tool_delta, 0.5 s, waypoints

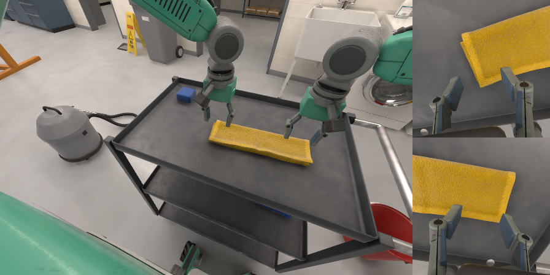R 257 336 307, 0 100 -1, 93 0 -38, 56. L 35 336 380, 1 100 0, 93 -1 -38, 56. Base. Head 23 47. Camera 1243, 0 74 67, 100 0 0

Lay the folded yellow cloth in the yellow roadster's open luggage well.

R510511553500500493500 L515519551500500494500 B500500500
